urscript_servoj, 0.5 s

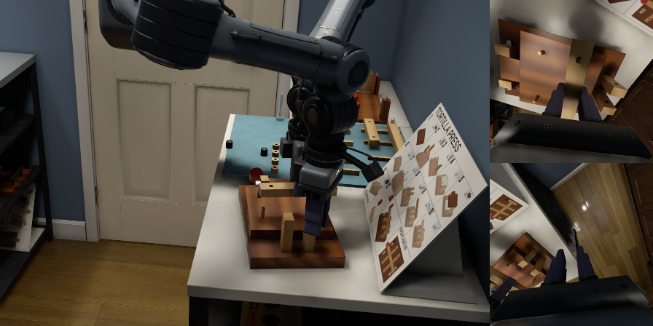R joints 101 63 -117 118 -73 -3 -27, 400 -330 204, 0 0 -100, -17 -99 0, 24. L joints 88 -6 -114 98 -67 -5 36, 328 -74 128, 0 0 -100, 40 -92 0, 29. Torso joints 690. Base. Camera 483 -1231 759, -21 87 -45, 96 26 5
servoj([1.7705, 1.0936, -2.0360, 2.0538, -1.2727, -0.0482, -0.4690]) # right
rq_move(191) # right
servoj([1.5314, -0.0995, -1.9813, 1.7088, -1.1717, -0.0918, 0.6329]) # left
rq_move(176) # left
set_torso([0.690])
set_base([0.000, 0.000, 0.0000])

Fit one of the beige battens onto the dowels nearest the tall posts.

servoj([1.7709, 1.0945, -2.0357, 2.0539, -1.2723, -0.0478, -0.4699]) # right
servoj([1.4991, -0.1634, -2.0235, 1.6374, -1.1364, -0.0982, 0.5842]) # left
rq_move(255) # left
set_base([0.000, 0.000, -0.0001])
